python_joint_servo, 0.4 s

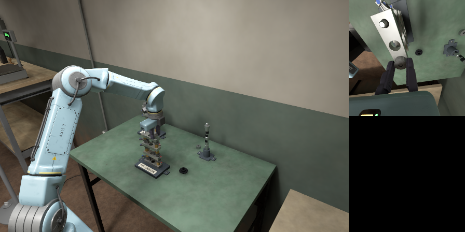R joints -31 39 -39 90 -133 -71 -83, 606 63 202, 1 0 -100, 100 -4 1, 25. Torso joints 492. Base. Camera -26 -592 767, 67 58 -47, 63 -77 -5
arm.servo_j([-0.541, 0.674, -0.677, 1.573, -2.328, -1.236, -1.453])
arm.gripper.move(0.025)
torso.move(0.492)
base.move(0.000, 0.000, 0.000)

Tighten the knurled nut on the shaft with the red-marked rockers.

arm.servo_j([-0.612, 0.707, -0.817, 1.596, -2.212, -1.275, -0.771])
arm.gripper.move(0.000)
